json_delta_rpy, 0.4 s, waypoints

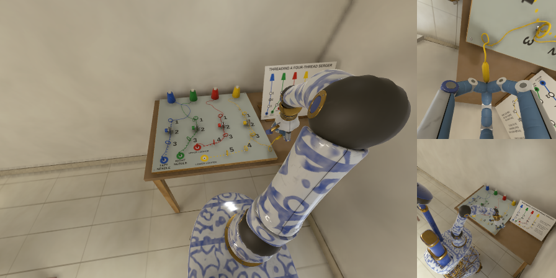R 432 -264 888, 12 -33 -94, 98 -14 17, 0, tips 0 -7 133, 7 5 133, -6 4 132. Base. Head -6 51. Camera 15 142 1427, 62 -7 -78, -11 -99 0

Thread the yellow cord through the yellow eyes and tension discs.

{"arm": {"position": {"x": 9.3, "y": 23.0, "z": -21.2}, "rotation": {"roll": -0.6, "pitch": -0.4, "yaw": 0.0}, "thumb": {"thumb_x": 0.0, "thumb_y": 2.4, "thumb_z": -2.2}, "index": {"index_x": -3.9, "index_y": -2.8, "index_z": -3.0}, "middle": {"middle_x": 3.4, "middle_y": -2.7, "middle_z": -2.5}}, "base": {"forward": 0.0, "left": -0.1, "turn_left": 0.0}, "head": {"pan": 0.1, "tilt": 0.0}}
